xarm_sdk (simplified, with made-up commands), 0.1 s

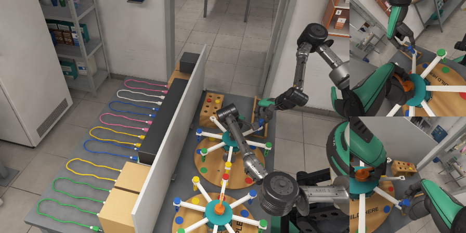R 356 -160 172, 3 2 -100, 74 -67 1, 15, tips 15 30 124, 25 58 125, 6 61 125, -10 43 55, -22 42 50. L 454 -55 156, 2 1 -100, 27 96 1, 23, tips 15 -25 124, 20 -62 125, 4 -63 125, -12 -57 122, -28 -60 109. Base. Camera 451 790 1023, 22 -70 -68, -96 -29 -1
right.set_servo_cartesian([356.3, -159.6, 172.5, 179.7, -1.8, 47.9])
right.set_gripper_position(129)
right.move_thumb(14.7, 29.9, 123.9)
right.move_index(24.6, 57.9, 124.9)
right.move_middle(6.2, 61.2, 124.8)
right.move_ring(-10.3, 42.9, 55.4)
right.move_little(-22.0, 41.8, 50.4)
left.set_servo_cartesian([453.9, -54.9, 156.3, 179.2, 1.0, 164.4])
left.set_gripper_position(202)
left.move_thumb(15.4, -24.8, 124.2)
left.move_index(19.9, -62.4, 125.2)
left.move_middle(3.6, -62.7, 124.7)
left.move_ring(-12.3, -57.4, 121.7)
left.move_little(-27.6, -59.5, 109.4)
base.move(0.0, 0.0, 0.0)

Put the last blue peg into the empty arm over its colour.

right.set_servo_cartesian([358.5, -159.4, 166.8, 179.9, -1.5, 48.2])
right.set_gripper_position(4)
right.move_thumb(17.4, 54.7, 114.9)
right.move_index(22.1, 47.2, 120.9)
right.move_middle(5.6, 48.2, 118.9)
right.move_ring(-10.4, 43.2, 55.1)
right.move_little(-21.5, 41.8, 50.4)
left.set_servo_cartesian([454.4, -53.3, 142.3, 179.0, 0.3, 164.3])
left.set_gripper_position(70)
left.move_thumb(19.7, -63.1, 108.2)
left.move_index(20.0, -41.1, 117.2)
left.move_middle(4.4, -52.1, 120.8)
left.move_ring(-12.3, -57.3, 121.8)
left.move_little(-27.5, -59.5, 109.4)
base.move(0.0, -0.1, 0.0)
